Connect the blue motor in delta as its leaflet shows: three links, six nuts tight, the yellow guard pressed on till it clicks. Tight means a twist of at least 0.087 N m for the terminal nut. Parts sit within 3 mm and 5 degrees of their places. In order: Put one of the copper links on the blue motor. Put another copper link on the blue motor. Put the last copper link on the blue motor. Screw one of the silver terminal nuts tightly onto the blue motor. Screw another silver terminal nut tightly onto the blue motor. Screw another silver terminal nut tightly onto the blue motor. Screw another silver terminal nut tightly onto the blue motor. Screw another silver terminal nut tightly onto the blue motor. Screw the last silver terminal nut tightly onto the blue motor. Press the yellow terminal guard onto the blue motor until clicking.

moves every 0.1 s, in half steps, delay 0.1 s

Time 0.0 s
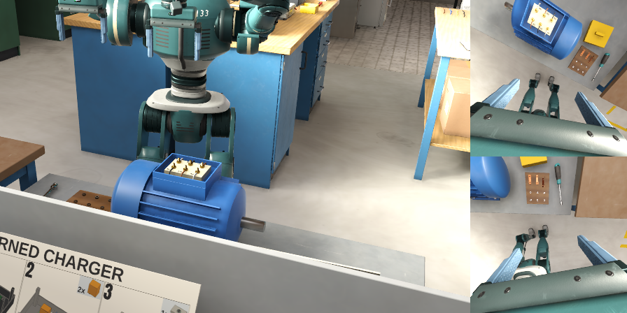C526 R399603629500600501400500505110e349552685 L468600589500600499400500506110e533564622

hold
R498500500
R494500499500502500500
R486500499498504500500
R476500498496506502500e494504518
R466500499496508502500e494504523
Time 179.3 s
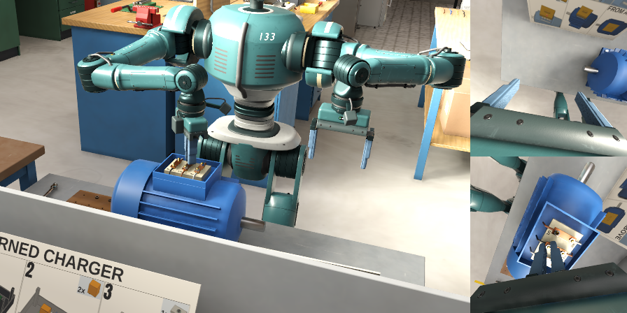C526 R483656551501600500522500402009e417613586 L570639524500600500405500531110e635591562

R500500500500524500510
R500500502500504500507
hold
R500502500
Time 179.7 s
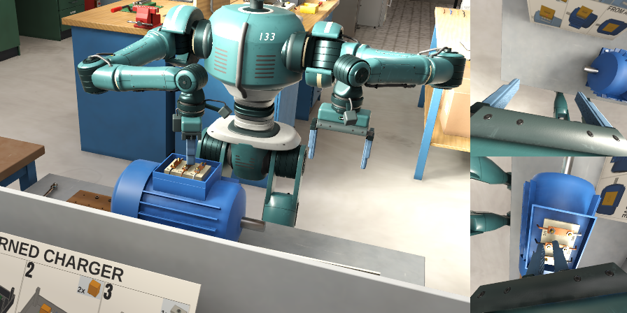C526 R483656551501600500511500401016e417613586 L570639524500600500405500531110e635591562

R500502500500492500500
R500500500500452500500
R500498500500408500500
R500498500500388500500
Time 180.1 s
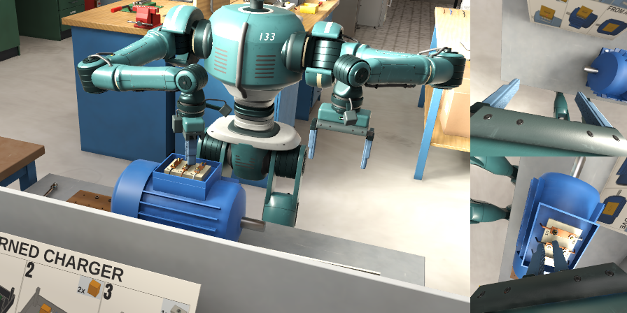C526 R483656551501600500535500406016e417613586 L570639524500600500405500531110e635591562

R500500500500384500500
R500500500500384500500
R500500500500382500500
R500500500500382500500
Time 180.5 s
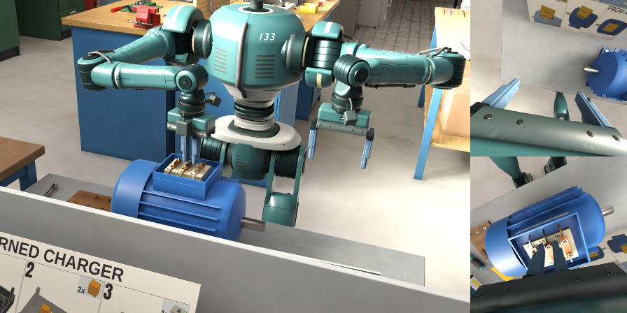C526 R483656551500600501594500466016e417611586 L570639524500600500405500531110e635591562

R500500500500384500500
R500500498500384500500
R500500500500384500500
R500500500500384500500
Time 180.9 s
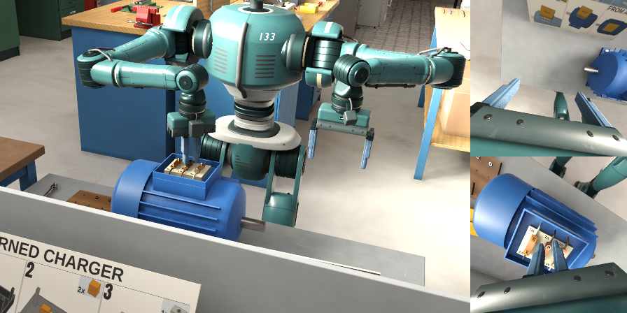C526 R483656551500600501586500550016e417609585 L570639524500600500405500531110e635591562

R498500500500384500500
R498500500500384500500
R500500500500382500500
R502498500500384500500
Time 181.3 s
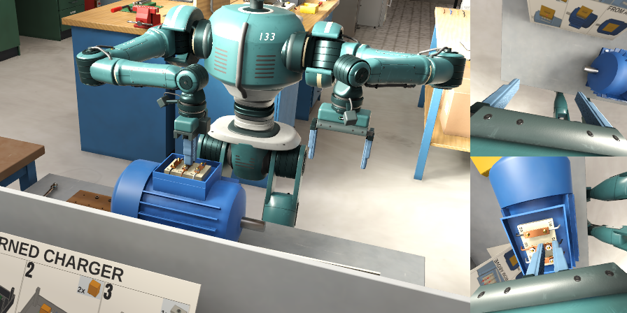C526 R483656551499600500506500600016e417607585 L570639524500600500405500531110e635591562

R500498500500384500500
R500500500500384500500
R500500500502382500500
R500500500502382500500
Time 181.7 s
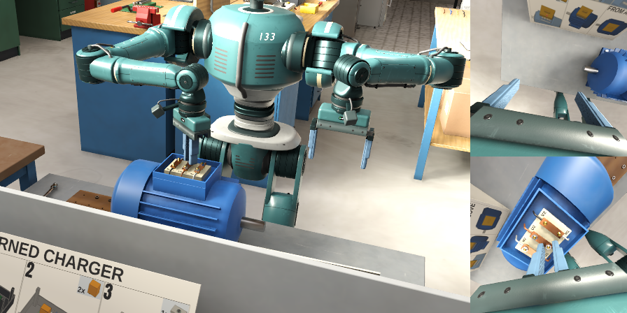C526 R483656551500600500436500577016e416606586 L570639524500600500405500531110e635591562

R500500500500384500500
R500500500500384500500
R500500500500384500500
R500500498500384500500
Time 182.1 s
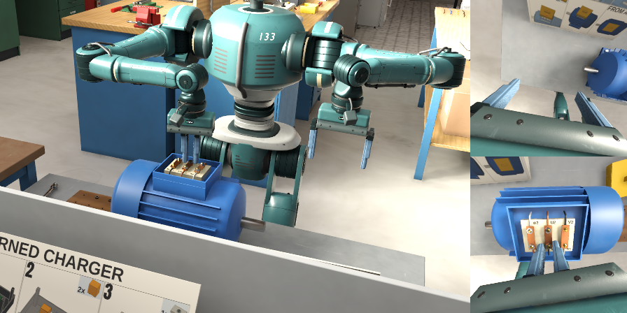C526 R483656551500600500400500500016e416605586 L570639524500600500405500531110e635591562

R500500500500392500500
R500500500500432500500
R500500500500476500500
R500500500500496500500
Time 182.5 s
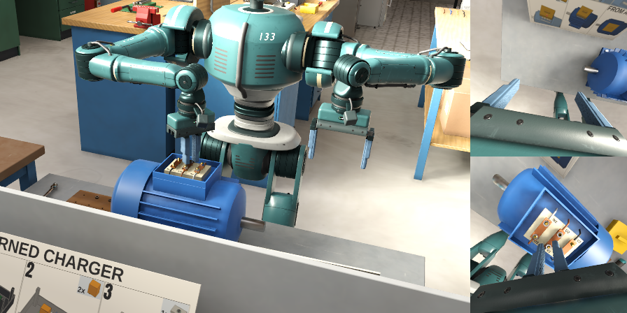C526 R483656551500600500419500441016e416604586 L570639524500600500405500531110e635591562

hold
R500500500500500500484
hold
hold
hold
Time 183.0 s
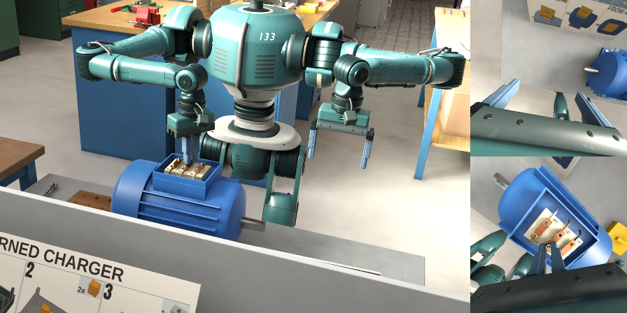C526 R483656551500600500420500441010e416604586 L570639524500600500405500531110e635591562

R500500500500508500500
R500500500500550500500
R500500500500592500500
R500500500500612500500
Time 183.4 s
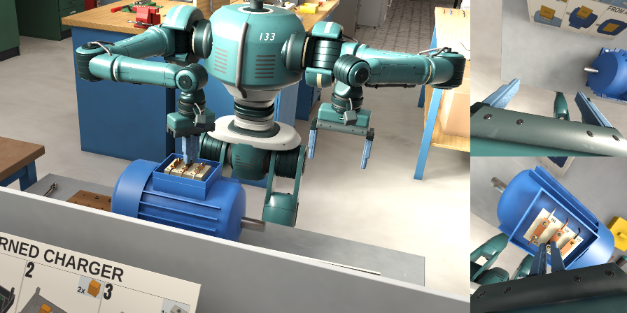C526 R483656551500600500411500454009e416605586 L570639524500600500405500531110e635591562

R500500500500616500500
R500500500500616500500
R500500500500616500500
R500500500500618500500
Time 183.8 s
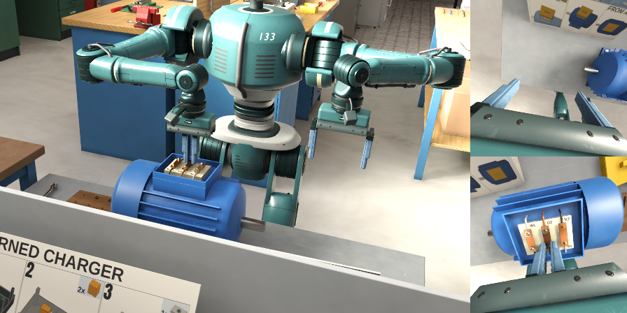C526 R483656551500600500407500536009e417606585 L570639524500600500405500531110e635591562

R500500500500616500500e500500500
R500500500500616500500
R500502500500616500500
R500502500498618500500
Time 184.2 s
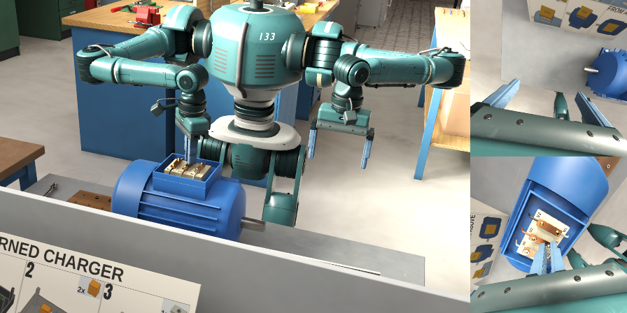C526 R483656551500600501468499595009e417606585 L570639524500600500405500531110e635591562

R500502500500616500500
R500502500500616500500
R500502502500616500500
R500502502500618500500
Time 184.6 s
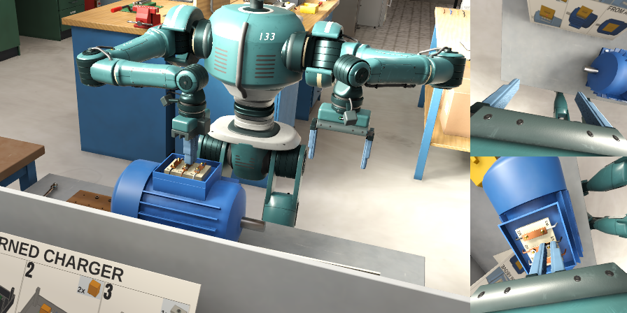C526 R483656551500600501552500586009e417608585 L570639524500600500405500531110e635591562

R500502502500616500500
R500502502500616500500
R500502502500616500500
R500502502502616500500
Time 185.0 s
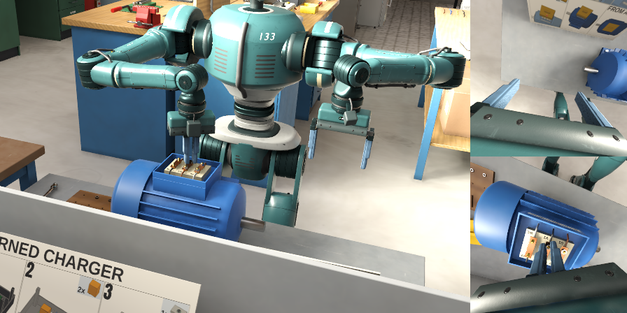C526 R483656551500600500599500515009e417610586 L570639524500600500405500531110e635591562

R500502502502618500500
R500502502500618500500
R500502502500616500500e502506500
R500502502502616500500
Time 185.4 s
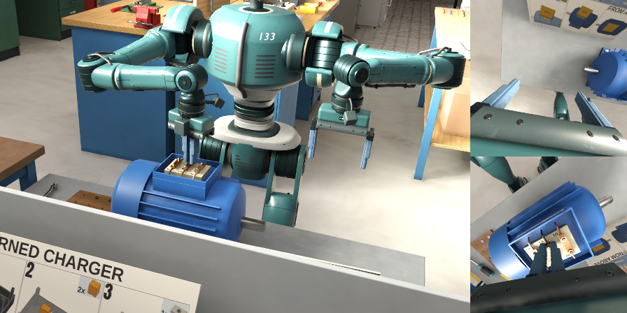C526 R483656551500600500575500434009e417612586 L570639524500600500405500531110e635591562

R500502502502610500500
R500502500500570500500
R500502500500526500500
hold
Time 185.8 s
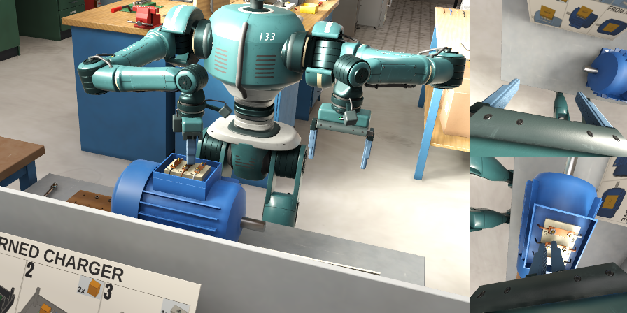C526 R483656551500600500513500401010e418614586 L570639524500600500405500531110e635591562

hold
R500502502500500500510
R500502502500500500507
hold
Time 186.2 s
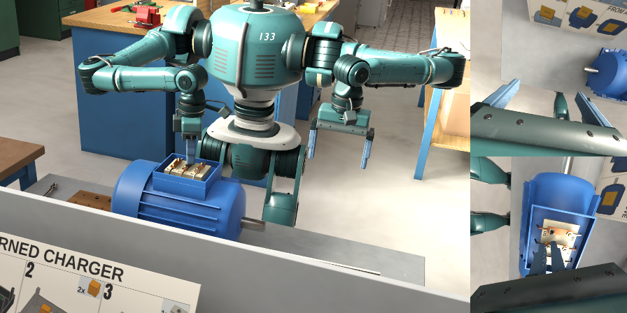C526 R483656551500600500511500401013e418614586 L570639524500600500405500531110e635591562

hold
R500496498
R500486500
R496474504500492500500e494478499
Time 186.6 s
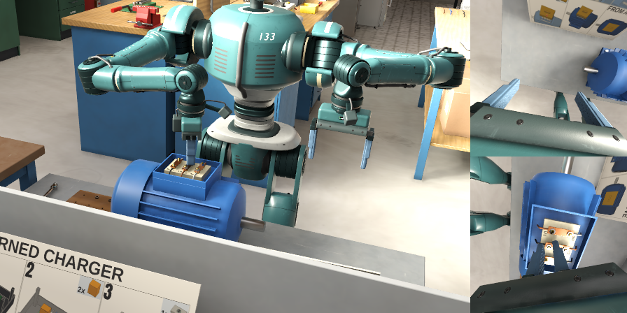C526 R483656551500600500511500401017e418614586 L570639524500600500405500531110e635591562

R474470519500464500500e472456515
R448472539500432500500e450460539
R432480551500408500500e436476560
R426486557500398500503
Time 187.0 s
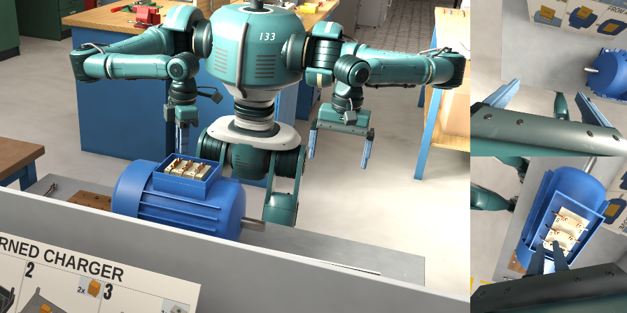C526 R475650556500600500545500410017e412607590 L570639524500600500405500531110e635591562

R424490559502394500500
R423490561502394500500
R422490560500392500500
R422490558500392500500
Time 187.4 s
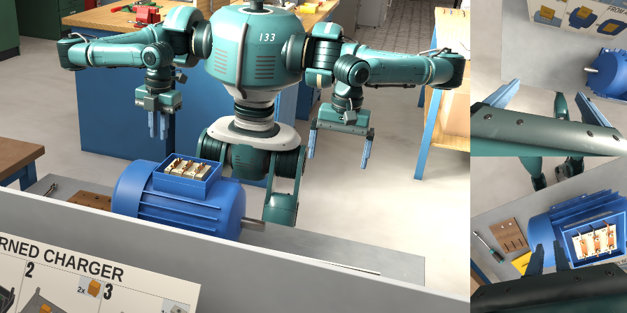C526 R456647571500600500598500479020e395605613 L570639524500600500405500531110e635591562

R424494557500394502500
R426500557500394502500
R430508553502396500500
R435518548502398500500
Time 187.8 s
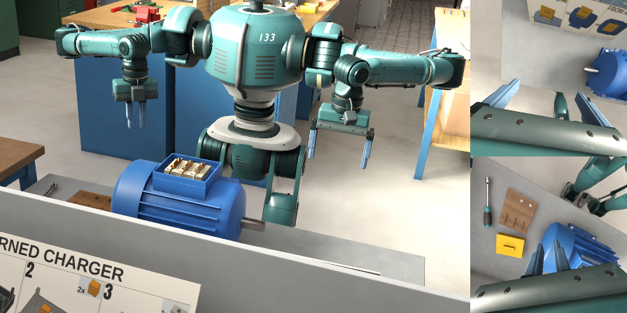C526 R442647581500600500589500546020e389604630 L570639524500600500405500531110e635591562

R435530542500396502500
R438542540500394502503
R442558536500392500500
R447572529500394500500
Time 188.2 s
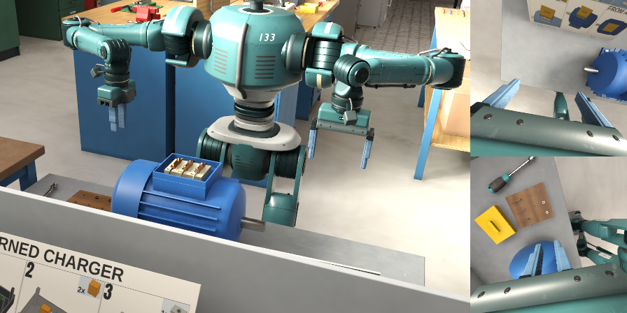C526 R429654591500600500531500595023e388602652 L570639524500600500405500531110e635591562

R451586523500396502500
R458596518500400502500
R460604514500404500500
R463606512500406500500
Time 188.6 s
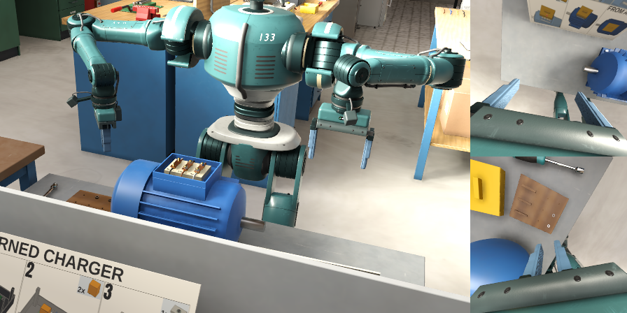C526 R419674595500600500457500590023e390602662 L570639524500600500405500531110e635591562

R465604512500406502500
R467602513500410502500
R475596510500430500500e496520476
R483586506500454500500
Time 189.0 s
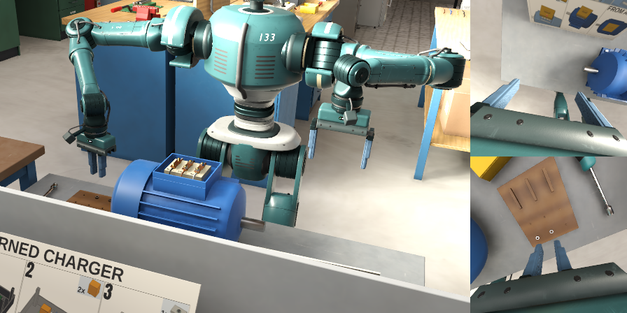C526 R411697598500600500410500545023e390605661 L570639524500600500405500531110e635591562

R492562501498478502500
R498542502500494500500
R500518500500500500500
R502506500
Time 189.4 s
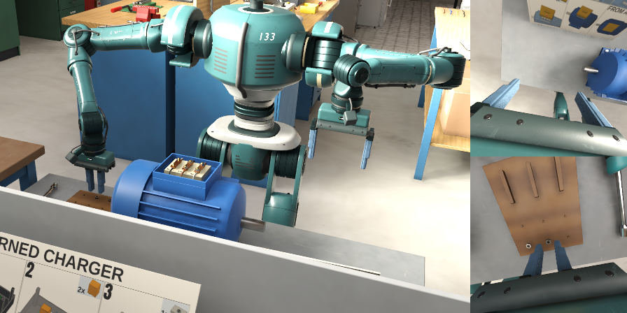C526 R409709598501600500405501531023e389609656 L570639524500600500405500531110e635591562

R500500500
hold
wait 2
R500506500
R500512500
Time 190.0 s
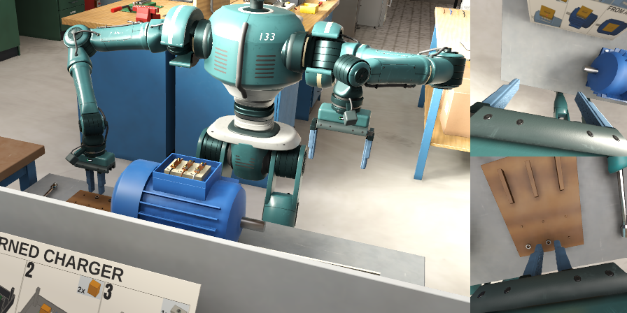C526 R409709598500600500405500531023e389610656 L570639524500600500405500531110e635591562

R500516500
R500516498
R502516498
R502514500
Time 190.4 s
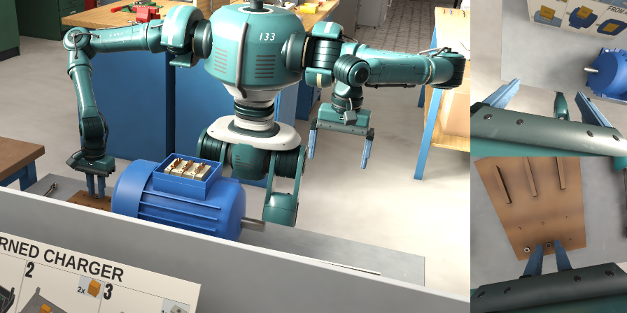C526 R410713598500600500405500531023e389611654 L570639524500600500405500531110e635591562

R500508500
hold
hold
R500500500500500500477
hold
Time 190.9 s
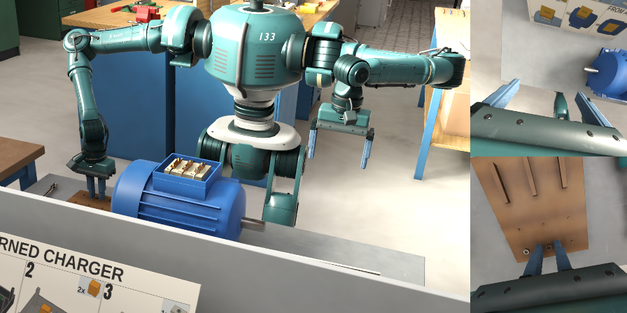C526 R410714598500600500405500531023e389612653 L570639524500600500405500531110e635591562

hold
hold
hold
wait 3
R500486500
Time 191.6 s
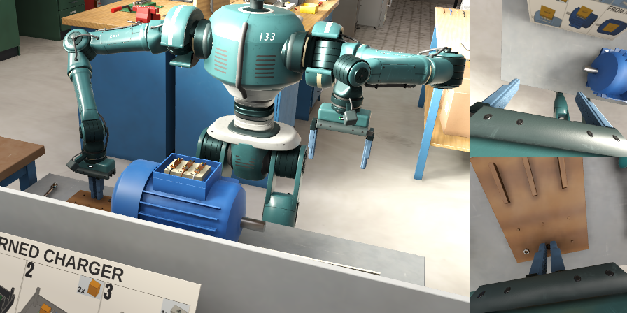C526 R410714598500600500405500531009e389612653 L570639524500600500405500531110e635591562

R500470500
R504446498500498500500
R512426497
R519408494500494500500
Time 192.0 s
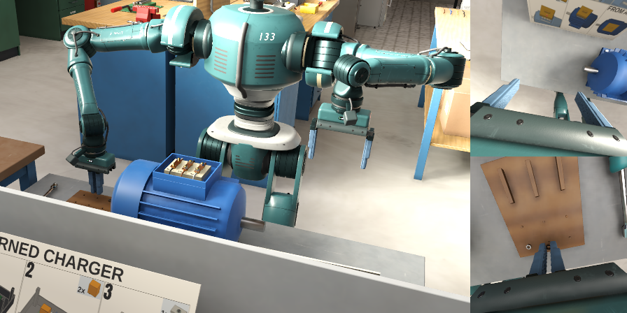C526 R410708598500600500405501531009e389609656 L570639524500600500405500531110e635591562

R527400491500492500500
R531396489502492500500
R533394489502490500500
R533394487500490498500
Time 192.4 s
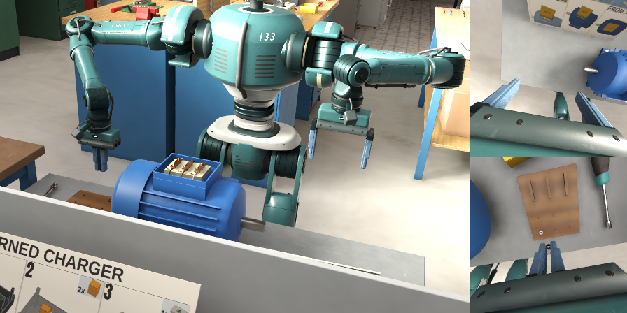C526 R416683596500600500403500525009e390602662 L570639524500600500405500531110e635591562

R535396488500490498500
R538400482502490500500
R545404474502490500500
R554412461500488500500e489504427
